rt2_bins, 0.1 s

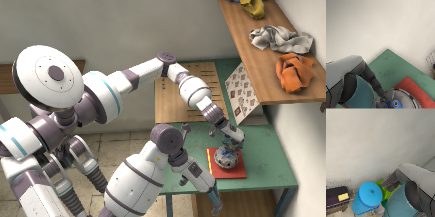R 687 100 458, 0 1 -100, 100 0 0, 119, tips 21 -14 152, 30 130 154, 6 130 155. L 560 582 125, 0 -1 -100, -84 -54 0, 5, tips 21 -40 152, 25 -76 154, 9 -55 94. Base. Camera 959 -336 1351, -50 52 -69, 75 66 -4

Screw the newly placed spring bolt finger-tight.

0 128 128 128 128 128 128 0 128 128 128 128 128 128 128 128 128 128 128 128 128 128 128 255 128 124 127 129 132 127 128 128 128 128 128 128
